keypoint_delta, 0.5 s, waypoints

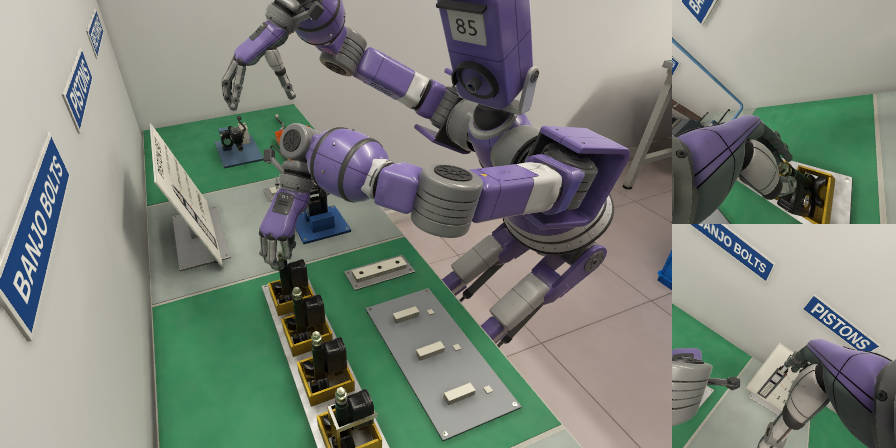R -159 309 844, 0 100 0, -94 0 -35, 96, tips 15 -12 123, 21 106 124, 4 106 125, -13 107 122. L -131 559 655, 0 100 1, 41 -1 91, 21, tips 15 -29 124, 24 -65 126, 6 -65 125, -10 -40 66. Base. Camera 1491, -2 59 80, 100 4 0

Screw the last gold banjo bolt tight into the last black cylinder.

R500500500 L499500500470500495533499503t500500500i500499500m500500500r500500500 B500500500
